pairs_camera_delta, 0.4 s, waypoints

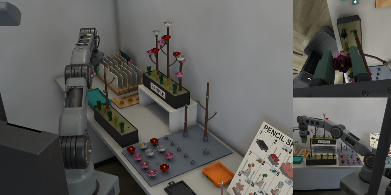R -257 -118 1820, 4 88 48, 86 -28 44, 29. Camera 1816, -3 -88 -48

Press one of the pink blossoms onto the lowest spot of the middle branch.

position x=+24 y=+45 z=+37 rotation rx=+0.3 ry=+0.0 rz=+0.1 grip=-3
